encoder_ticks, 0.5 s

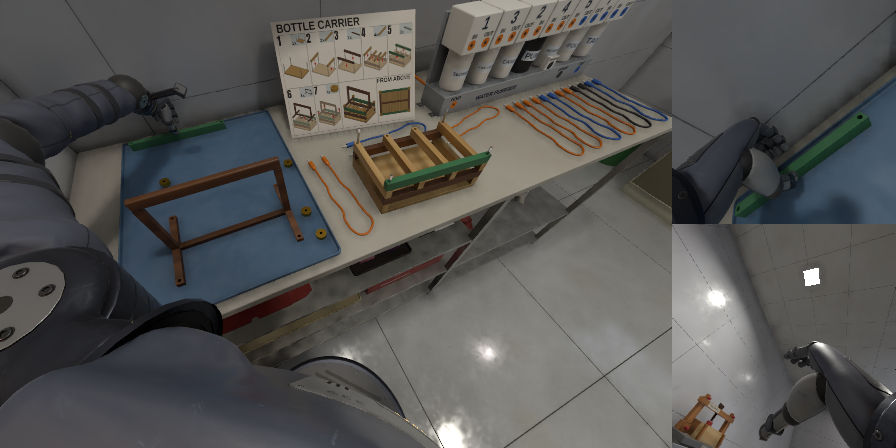R joints 137 20 -67 101 22 -77 70, 418 18 788, 98 20 -2, 1 5 100, 96, tips 15 -12 123, 21 106 124, 4 106 125, -13 107 122, -28 104 102. L joints 83 75 -102 52 71 -31 39, 546 767 51, 14 14 -98, -71 -68 -19, 32, tips 15 -24 124, 20 -70 126, 4 -70 126, -13 -71 121, -27 -73 109. Torso joints 623. Base. Head 25 55. Camera 116 30 523, 52 24 -82, 42 -91 0
3611,2274,1291,3196,2301,1171,2839,96,15,-12,123,21,106,124,4,106,125,-13,107,122,-28,104,102,2987,2906,887,2645,2857,1700,2492,32,15,-24,124,20,-70,126,4,-70,126,-13,-71,121,-27,-73,109,623,0,0,2048,2327,2675

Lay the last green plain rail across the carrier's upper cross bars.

3611,2274,1291,3196,2301,1171,2839,96,15,-12,123,21,106,124,4,106,125,-13,107,122,-28,104,102,2969,2885,837,2620,2871,1750,2528,32,15,-24,124,20,-70,126,4,-70,126,-13,-70,121,-27,-73,109,623,0,0,2048,2329,2673
